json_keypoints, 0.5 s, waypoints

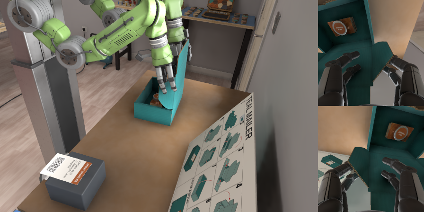R 532 -93 185, 30 8 -95, -25 97 0, 56, tips 18 -37 147, 18 35 147, -18 34 147, -18 -34 146. L 522 119 184, 30 -4 -95, 16 99 1, 56, tips 18 37 147, 18 -35 147, -18 -34 147, -18 35 146. Base. Camera 709 -793 593, -24 78 -58, 94 33 6
{"right": {"points": [495.6, -102.6, 298.6, 541.7, -130.3, 184.8, 522.5, -56.6, 184.5], "thumb": [17.8, -37.1, 147.2], "index": [18.4, 35.1, 146.7], "middle": [-18.4, 33.9, 146.7], "ring": [-18.4, -34.3, 146.1]}, "left": {"points": [485.7, 123.8, 298.4, 528.0, 156.3, 184.4, 515.9, 81.4, 183.8], "thumb": [18.3, 36.7, 146.7], "index": [18.4, -35.1, 146.9], "middle": [-18.4, -34.0, 146.6], "ring": [-18.4, 34.7, 146.5]}, "base": [0.0, 0.0, 0.000]}

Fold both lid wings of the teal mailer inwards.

{"right": {"points": [481.7, -64.0, 298.1, 522.9, -100.2, 185.5, 522.4, -27.9, 185.3], "thumb": [18.1, -32.9, 146.9], "index": [18.4, 35.3, 146.8], "middle": [-18.4, 36.0, 146.8], "ring": [-18.4, -34.6, 146.1]}, "left": {"points": [474.3, 83.7, 297.9, 512.0, 124.4, 185.5, 518.4, 52.3, 184.9], "thumb": [19.3, 33.7, 146.7], "index": [18.4, -35.4, 146.9], "middle": [-18.4, -35.8, 146.6], "ring": [-18.4, 34.9, 146.5]}, "base": [-0.1, 0.0, 0.000]}
